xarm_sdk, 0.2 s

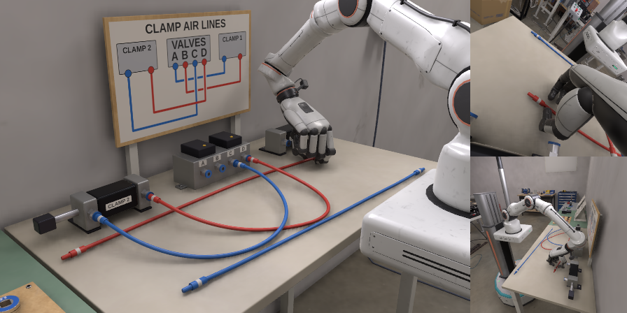R 571 -246 -1, -1 1 -100, -99 11 1, 10, tips 24 44 155, 25 89 157, 8 62 106, -14 57 94, -30 55 85. Base. Camera -125 802 473, 65 -68 -34, -72 -69 -1
arm.set_servo_cartesian([571.2, -245.6, -1.0, 179.5, 0.4, -96.1])
arm.set_gripper_position(62)
arm.move_thumb(23.8, 44.3, 154.8)
arm.move_index(24.6, 89.1, 157.1)
arm.move_middle(8.5, 62.0, 105.7)
arm.move_ring(-13.9, 57.3, 93.7)
arm.move_little(-30.1, 55.2, 84.5)
base.move(0.0, 0.0, 0.0)

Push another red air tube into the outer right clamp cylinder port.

arm.set_servo_cartesian([571.3, -254.7, -1.9, 179.5, 0.4, -98.0])
arm.move_thumb(23.7, 44.3, 154.8)
arm.move_index(23.8, 89.7, 157.6)
arm.move_middle(8.3, 62.2, 106.0)
arm.move_ring(-14.0, 57.3, 92.9)
arm.move_little(-29.7, 55.1, 84.5)
base.move(0.1, -0.1, 0.0)
